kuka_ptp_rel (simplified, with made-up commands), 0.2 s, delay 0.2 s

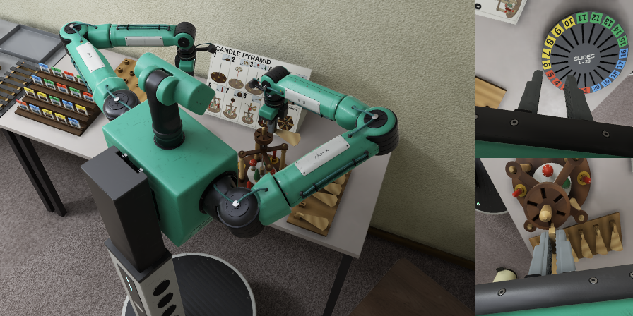R joints 109 20 -102 114 -75 79 -13, 453 -5 301, -1 0 -100, 97 23 -1, 7. L joints 104 81 -100 128 94 -91 0, 425 388 276, 0 0 -100, -72 -69 0, 28. Torso joints 677. Base. Camera -389 -718 1473, 44 46 -77, 72 -70 -1

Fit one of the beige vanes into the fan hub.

R: PTP_REL {A1 -0.34, A2 0.19, A3 -0.08, A4 0.31, A5 -0.36, A6 -0.42, A7 0.17}
R: GRIP(0.0)
